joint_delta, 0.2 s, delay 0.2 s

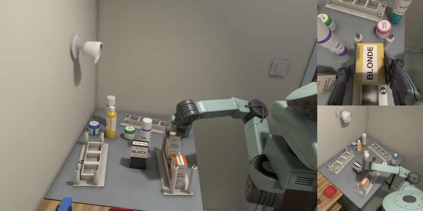R joints 98 112 -66 125 -93 109 107, 546 -302 142, 9 -58 -81, -99 -15 0, 49. Torso joints 522. Base. Camera 657 790 800, -2 -90 -43, -99 -3 11

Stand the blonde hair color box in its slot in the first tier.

R508502458527484462525498
